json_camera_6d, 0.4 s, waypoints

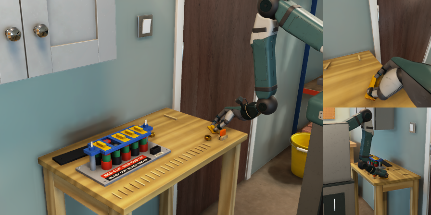R 216 76 1530, -73 66 17, -11 -36 93, 20, tips 16 22 124, 16 68 125, 7 45 65. Base. Camera 628, 2 -93 -35
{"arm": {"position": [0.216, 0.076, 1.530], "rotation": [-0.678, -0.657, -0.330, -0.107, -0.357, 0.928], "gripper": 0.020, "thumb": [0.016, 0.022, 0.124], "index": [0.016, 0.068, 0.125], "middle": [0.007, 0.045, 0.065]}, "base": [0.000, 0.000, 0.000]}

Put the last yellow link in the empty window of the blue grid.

{"arm": {"position": [0.217, 0.032, 1.515], "rotation": [-0.680, -0.655, -0.328, -0.105, -0.356, 0.929], "gripper": 0.004, "thumb": [0.016, 0.029, 0.124], "index": [0.016, 0.062, 0.124], "middle": [0.007, 0.045, 0.065]}, "base": [0.000, 0.000, 0.000]}
